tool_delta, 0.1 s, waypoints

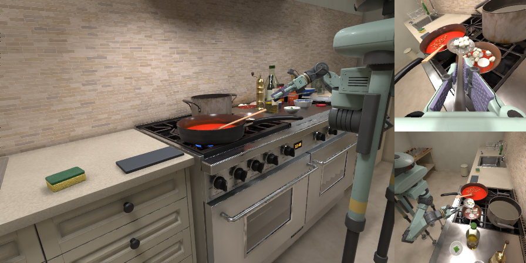R 395 157 1118, -89 46 -8, 5 27 96, 13. Base. Camera 1224, -2 27 96, 100 6 0

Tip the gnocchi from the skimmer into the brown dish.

R491496499506500512487 B500500500
